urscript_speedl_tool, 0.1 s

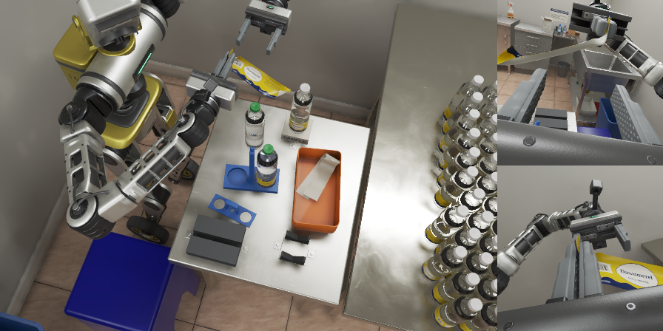R -46 909 708, 38 0 93, 93 1 -38, 2. L 15 959 790, -37 0 -93, -93 0 37, 70. Base. Camera 1393, 0 90 43, 100 0 0

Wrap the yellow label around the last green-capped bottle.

speedl(in_tool([0.015, 0.017, -0.001, 0.00, -0.01, 0.53]), a=5) # right
rq_move(255) # right
speedl(in_tool([0.000, 0.000, 0.000, 0.00, 0.00, 0.00]), a=5) # left
rq_move(93) # left
set_base([0.000, 0.000, 0.00])
